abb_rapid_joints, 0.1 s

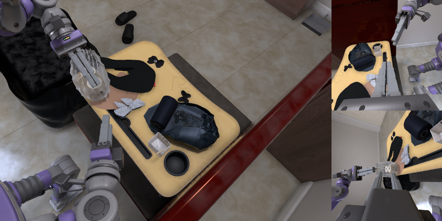R joints 11 -11 131 72 66 -6, 331 -46 441, 51 77 -39, -15 -36 -92, 24. L joints 13 5 113 56 94 72, 372 77 457, 1 -82 -57, -100 1 -3, 2. Torso joints 166. Camera 265 -278 943, 38 29 -88, 75 -65 11
T_ROB_R: MoveAbsJ [11.3,-11.2,131.5,72.1,65.7,-6.1], vmax, fine, tool0;
T_ROB_R: g_MoveTo 24.5;
T_ROB_L: MoveAbsJ [13.2,5.0,113.4,56.3,94.0,71.7], vmax, fine, tool0;
T_ROB_L: g_MoveTo 2.1;
Set_torso [165.9];

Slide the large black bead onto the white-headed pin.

T_ROB_R: MoveAbsJ [13.8,-17.6,124.3,63.9,65.2,-5.6], vmax, fine, tool0;
T_ROB_L: MoveAbsJ [6.5,2.3,114.4,57.4,86.2,76.9], vmax, fine, tool0;
T_ROB_L: g_MoveTo 0.0;
